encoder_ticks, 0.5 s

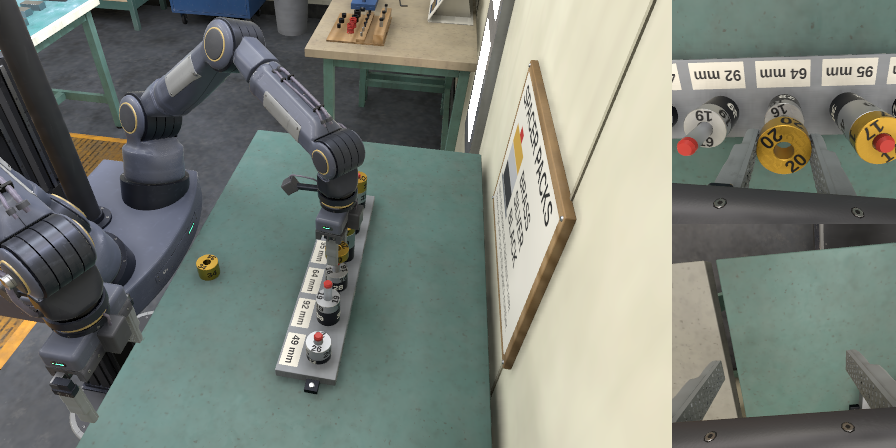R joints 16 -4 -12 103 -19 73 -24, 311 -432 1062, 0 0 -100, 0 100 0, 110. L joints -28 58 5 59 -22 75 32, 548 -58 970, 0 0 -100, 12 99 0, 44. Torso joints 510. Base. Camera 670 -739 1666, -13 73 -67, 98 19 1
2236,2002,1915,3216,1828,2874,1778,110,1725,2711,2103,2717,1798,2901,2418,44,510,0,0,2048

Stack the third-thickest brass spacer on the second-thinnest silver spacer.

2236,2002,1915,3215,1828,2873,1778,110,1733,2727,2098,2740,1795,2860,2421,25,510,0,0,2048
